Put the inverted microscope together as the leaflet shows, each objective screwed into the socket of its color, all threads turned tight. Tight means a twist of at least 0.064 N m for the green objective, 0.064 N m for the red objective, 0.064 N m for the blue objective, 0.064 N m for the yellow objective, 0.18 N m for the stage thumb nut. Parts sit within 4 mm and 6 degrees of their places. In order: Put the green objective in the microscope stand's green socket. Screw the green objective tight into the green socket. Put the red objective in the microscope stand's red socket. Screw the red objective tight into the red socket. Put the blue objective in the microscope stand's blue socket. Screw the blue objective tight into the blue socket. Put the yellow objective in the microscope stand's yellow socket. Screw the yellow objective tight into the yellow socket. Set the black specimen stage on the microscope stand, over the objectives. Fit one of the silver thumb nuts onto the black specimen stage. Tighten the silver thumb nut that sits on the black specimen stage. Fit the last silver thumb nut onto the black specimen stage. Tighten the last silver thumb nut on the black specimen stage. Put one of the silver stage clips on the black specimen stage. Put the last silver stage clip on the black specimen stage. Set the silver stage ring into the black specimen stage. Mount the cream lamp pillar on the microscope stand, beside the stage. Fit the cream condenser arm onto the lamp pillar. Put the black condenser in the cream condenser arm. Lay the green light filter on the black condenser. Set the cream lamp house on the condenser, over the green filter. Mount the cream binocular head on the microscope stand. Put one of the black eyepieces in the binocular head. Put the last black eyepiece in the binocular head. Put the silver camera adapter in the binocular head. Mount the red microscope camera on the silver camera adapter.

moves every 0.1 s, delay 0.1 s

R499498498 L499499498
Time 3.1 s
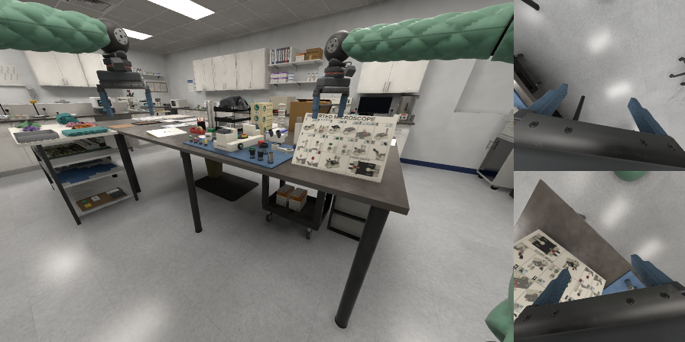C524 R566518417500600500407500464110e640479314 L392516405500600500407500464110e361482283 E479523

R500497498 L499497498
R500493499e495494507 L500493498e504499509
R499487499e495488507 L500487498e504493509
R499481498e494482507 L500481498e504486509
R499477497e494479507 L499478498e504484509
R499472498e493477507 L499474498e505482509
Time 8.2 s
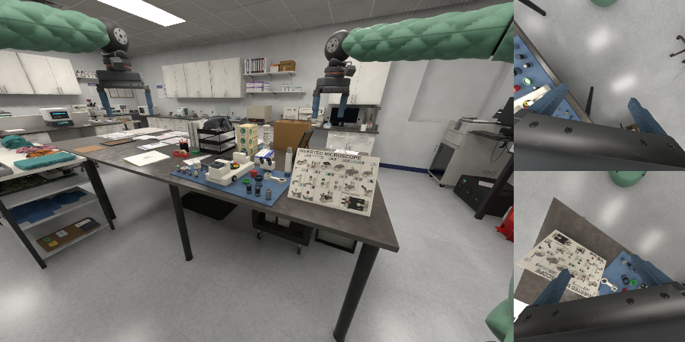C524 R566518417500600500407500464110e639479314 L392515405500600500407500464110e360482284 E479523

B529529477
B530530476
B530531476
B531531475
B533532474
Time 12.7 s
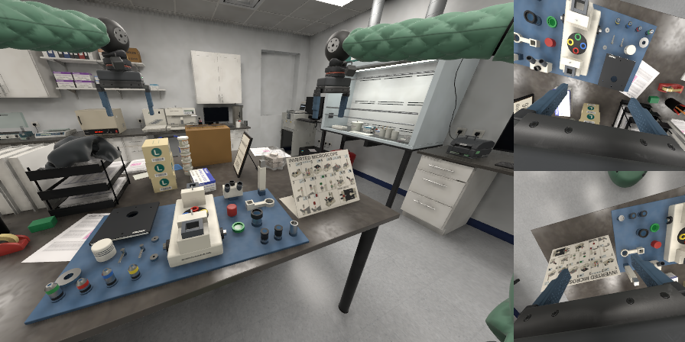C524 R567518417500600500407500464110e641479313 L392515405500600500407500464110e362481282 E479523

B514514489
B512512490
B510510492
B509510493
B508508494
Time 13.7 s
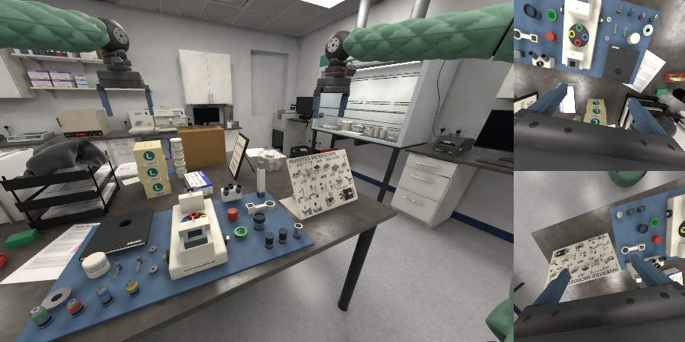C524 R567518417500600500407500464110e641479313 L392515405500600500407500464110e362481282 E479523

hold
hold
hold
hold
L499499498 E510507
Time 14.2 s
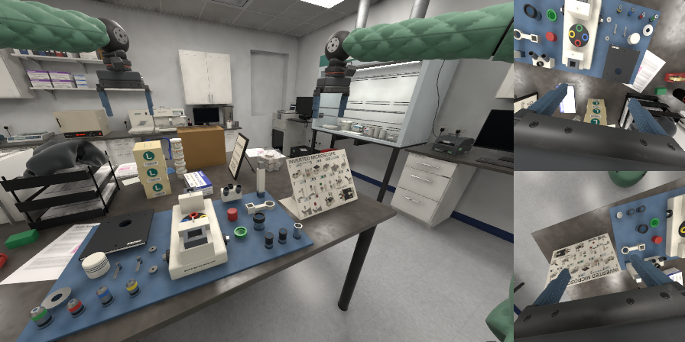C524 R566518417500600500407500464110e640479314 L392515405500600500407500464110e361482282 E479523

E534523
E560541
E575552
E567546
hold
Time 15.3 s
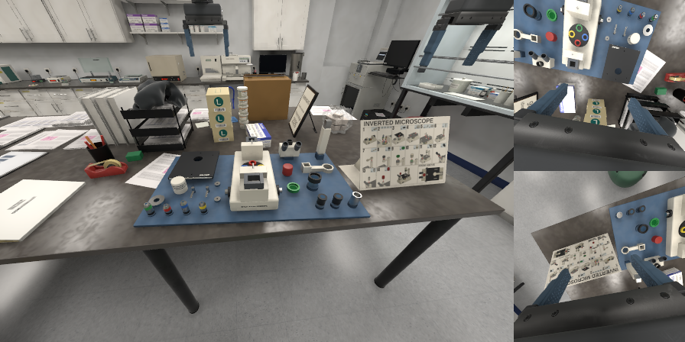C537 R627513384500600500400500498110e661474262 L459510431500600500400500498110e388476327 E499536

L496503495500500500460
L492510490500499500460
L486520482500497500460
L480529476500496500460e473509492
L476536470500496500464e467511488
L474542465500496499500e463514485
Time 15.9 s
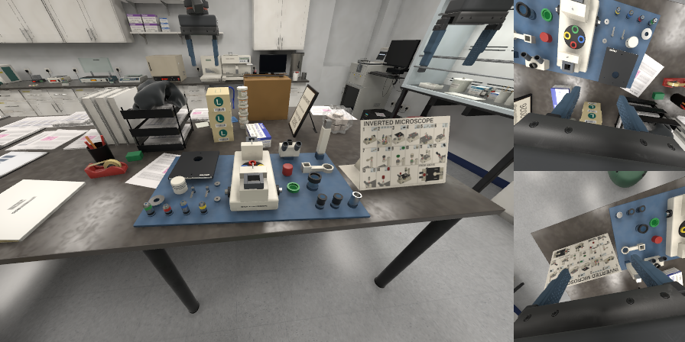C537 R627513384500600500400500498110e661474262 L454519425499600500400499495060e378478322 E499536

L473545464500495499500e463517485
L472546463500495500500e463518484
L473544464500495500500e466518485
L473545464499495500500e467520484
L473545463499495499500e468521483
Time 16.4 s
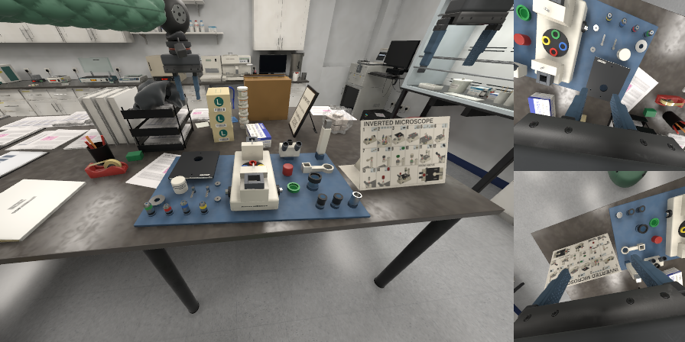C537 R627513384500600500400500498110e662474262 L439545405500600501401500485042e352487308 E499536

L472545463500495499500e468522482
L472545463500495500500
L473544464500495500500e467538487
L473545464499495500500e467541485
L472547464499495500500e469540482
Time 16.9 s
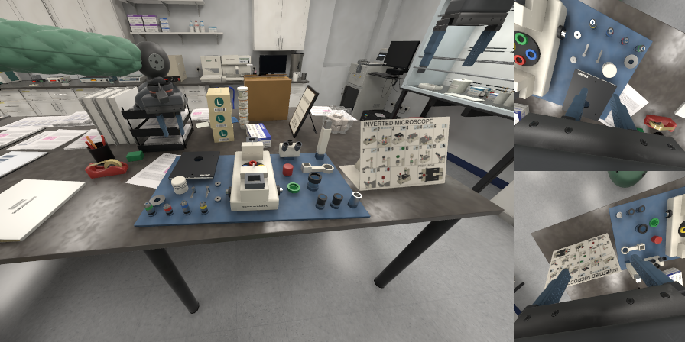C537 R627513384500600500400500498110e662474263 L425570386500600501403500476042e332503296 E499536

L473545464500495500500e470544481
L473544464500495500500e471544478
L473545463500495500500e474537474
L473545463500495500500
L476542466500495499500e479541474
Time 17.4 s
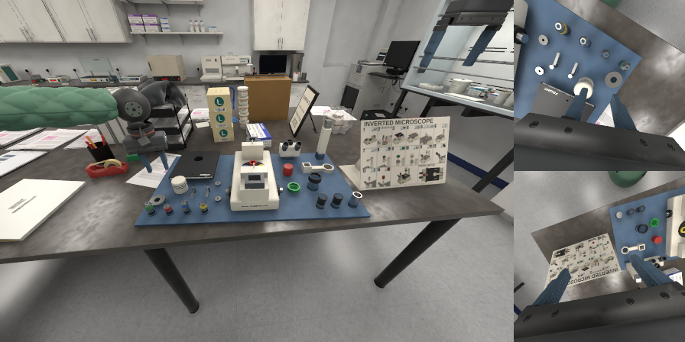C537 R627513384500600500400500498110e662474263 L410595368500600501406500467042e317524281 E499536

L479537471499496500500
L483529478499497500500
L489518485500498500500
L494508491
L499502496
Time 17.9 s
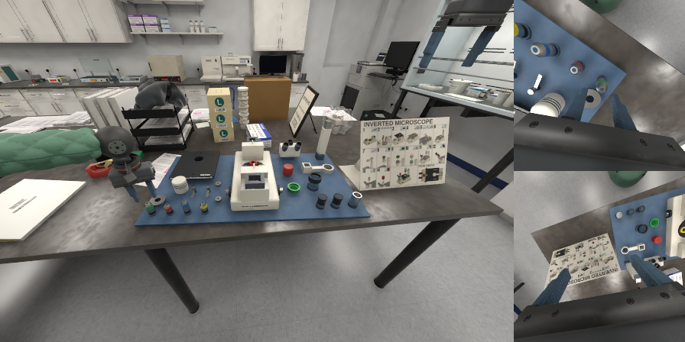C537 R627513385500600500400500498110e662474263 L402611356500600500408500461042e311536271 E499536

hold
hold
hold
hold
L499497498
hold
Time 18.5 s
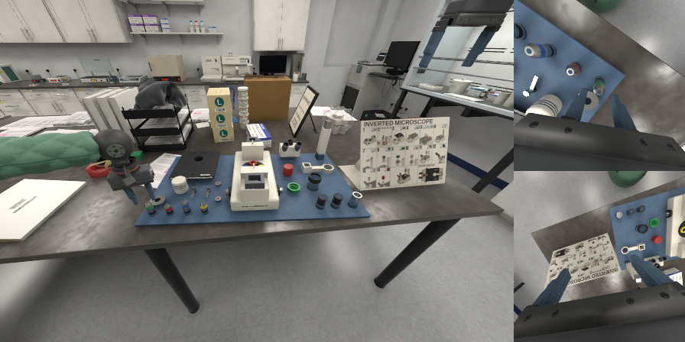C537 R627513385500600500400500498110e662474263 L401612356500600500408500461042e310537270 E499536

hold
hold
hold
L501501499
L501505499
L501510499e501506507
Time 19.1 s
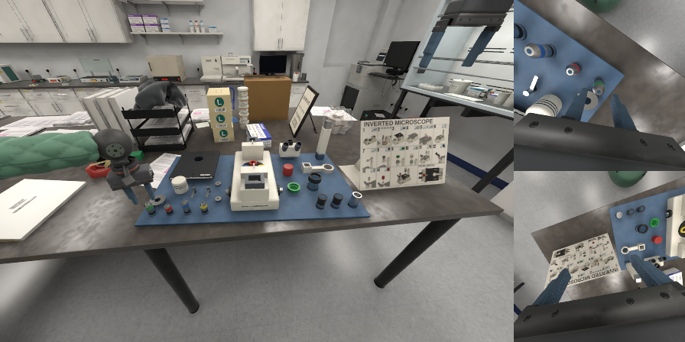C537 R627513385500600500400500498110e662474263 L401612356500600500408500461042e310537270 E499536

L500515499e502511509
L500517499e501511508
L500517499e502506508
L500513499
L501508499501500500460
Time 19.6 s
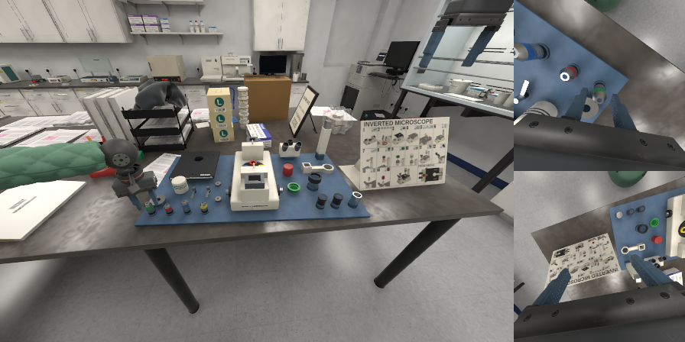C537 R627513385500600500400500498110e662474263 L401620356500600500408500461042e310541271 E499536

L501503499501500500460
L500500499500500500460
L500499499500500500474
L500499499
L500495499
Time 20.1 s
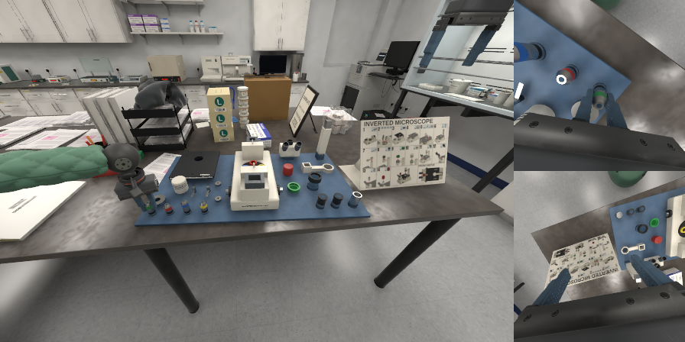C537 R627513385500600500400500498110e662474263 L402622356500600500408500461023e310542272 E499536

L500491499
L504483501500499500500
L510476503500497500500
L520471507500495500500
L530469511500492500500e516478534
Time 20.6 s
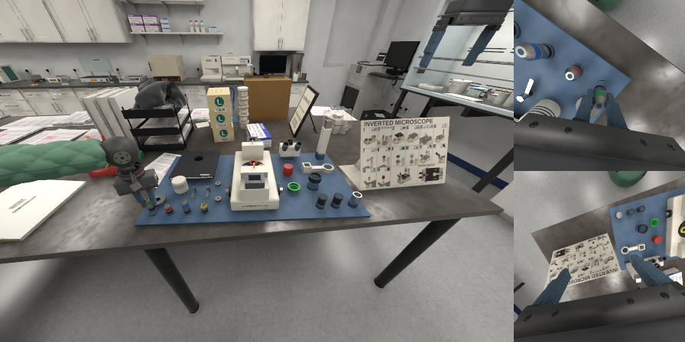C537 R627513385500600500400500498110e662474263 L405614357500600500409500458023e312538275 E499536

L540471516500490500500e523473545
L548474519500488500500e529471552
L552477520500487500500e534472554
L552479520500486499500e537475552
L552480520500486499500e539477550
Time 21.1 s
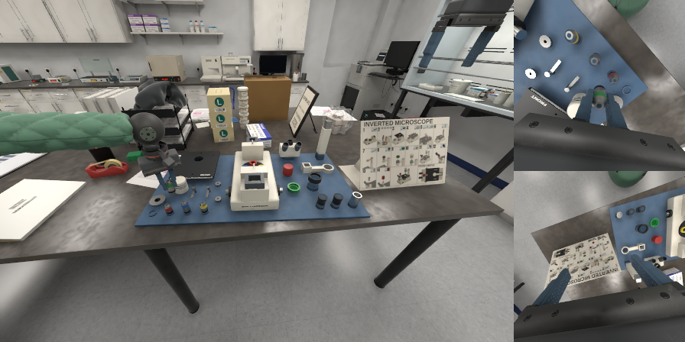C537 R627513385500600500400500498110e662474263 L425602365500600500418500442023e323526294 E499536

L552481520501486499500e541479548
L552481520501487500500e543480546
L552481521500487500500e545481544
L551481521500486499500e546483540
L551482521500486499500e548485538
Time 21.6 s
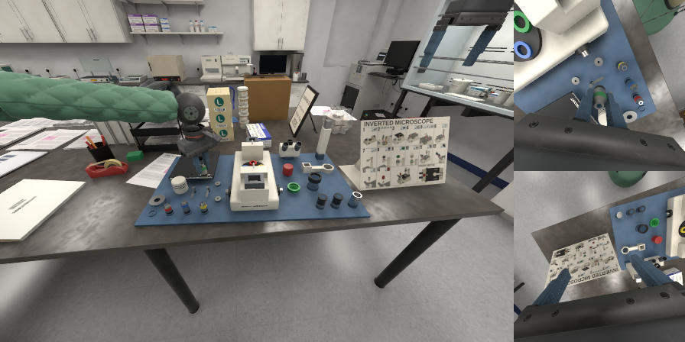C537 R627513384500600500400500498110e662474263 L456592378500600500438500422023e349512321 E499536

L551483520501486500500e550486536
L550487520501487500500e550489534
L547498519501488499500e548495532
L542510516500489499500e544503530
L535522514500490499500e540510528
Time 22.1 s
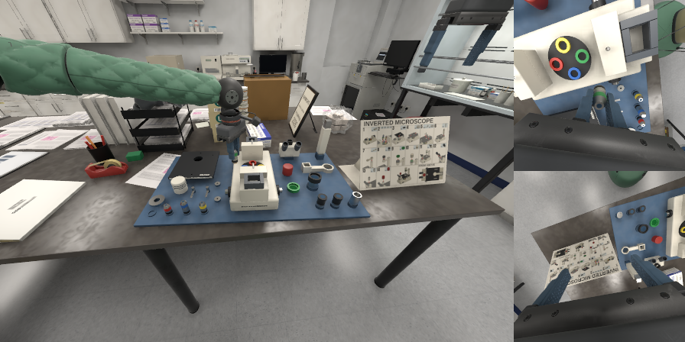C537 R627513384500600500400500498110e661474262 L483587389500600500459500409023e373506337 E499536

L527527512501492500500
L519525508501494500500
L512517504
L506508501501499499500
hold
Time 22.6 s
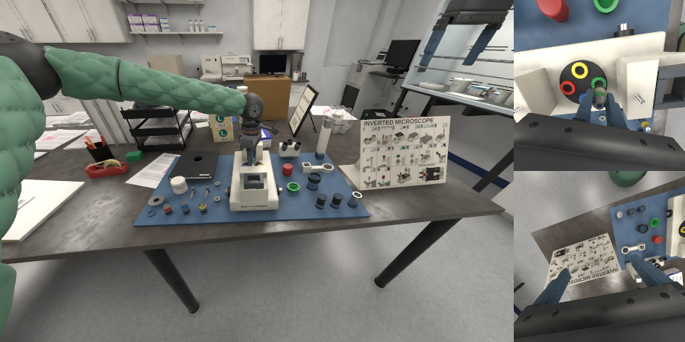C537 R627513384500600500400500498110e661474262 L495599393500600500469500405023e383509344 E499536

hold
hold
hold
hold
L498499499
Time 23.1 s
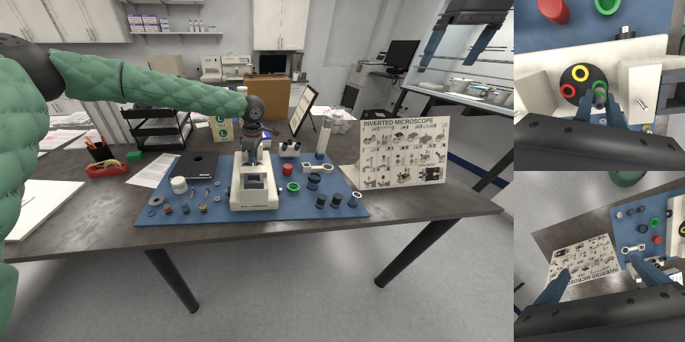C537 R627513384500600500400500498110e661474262 L496599393500600500469501405023e383510344 E499536

hold
L498498499
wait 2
L499499499
hold
L499500499
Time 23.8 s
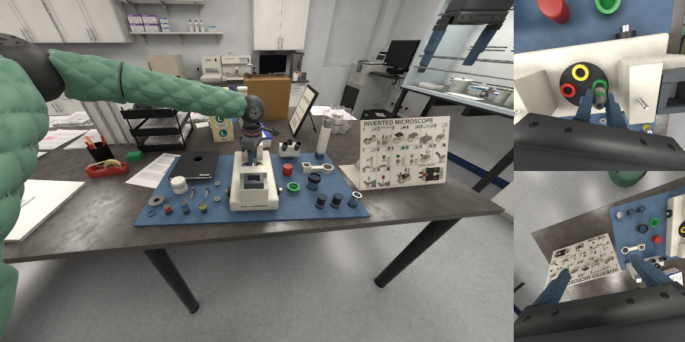C537 R627513384500600500400500498110e661474262 L495600394500600500469501405023e383510344 E499536

L499501498
L499503498
L499504499
L499505499500499500500
L499505499
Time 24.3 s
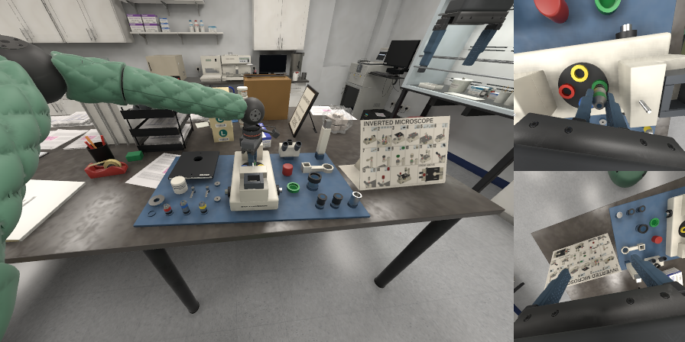C537 R627513384500600500400500498110e661474262 L495602394500600500469500405023e383512345 E499536

L499504498
L499502498500513500500e505507505
L499500499500535500500
L499500499500550500500e500517506
L499500499500556500500
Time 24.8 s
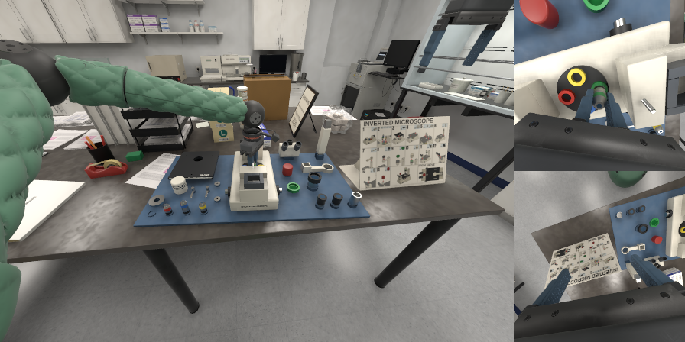C537 R627513384500600500400500498110e661474262 L495604393500600500449500414023e382514345 E499536

L499500499500558500500e500518506
L499500499500558500500
L499500499501557501500e502516506
L499500499501557500500
L499500499500557500500e502515505
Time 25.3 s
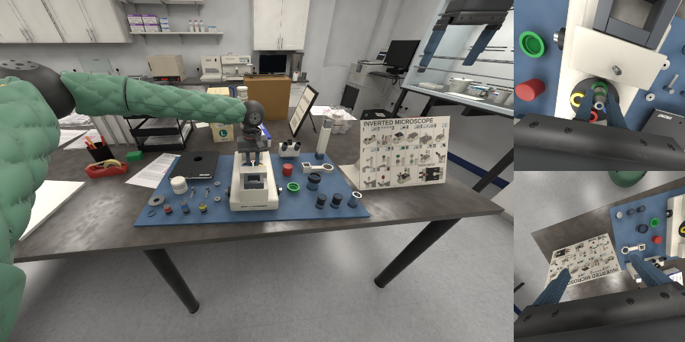C537 R627513384500600500400500498110e661474262 L495603393500600500400500500023e380521347 E499536

L499500499500556501500
L499500499500557500500e503514505
L499500499500557500500
L499500499500558501500e503513505
L499500499500556500500
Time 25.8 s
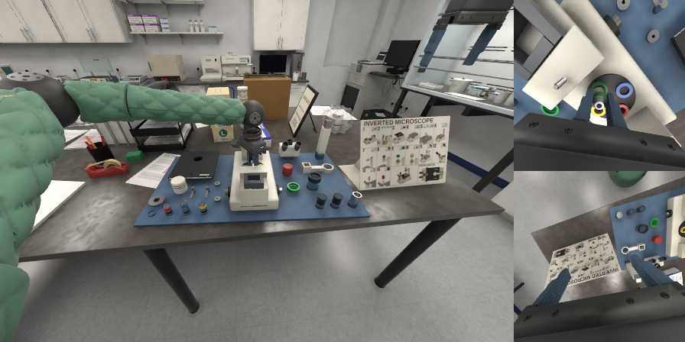C537 R627513384500600500400500498110e661474262 L495603393500600500450500587023e379526348 E499536

L499500499500556500500e503511504
L499500499501558500500
L499500499501556500500e503512504
L499500499500557500500
L499500499500557500500e504510504
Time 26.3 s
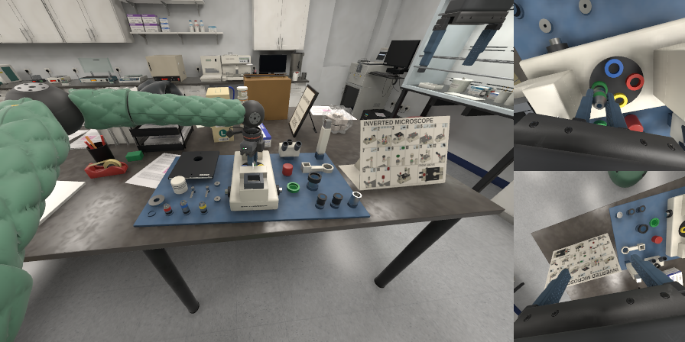C537 R627513384500600500400500498110e661474262 L495603393500600500550500587023e378531348 E499536

L499500499501557500500
L499500499501556500500e504511504
L499500499500556500500
L499500499501557500500e505510504
L499500499501556500500
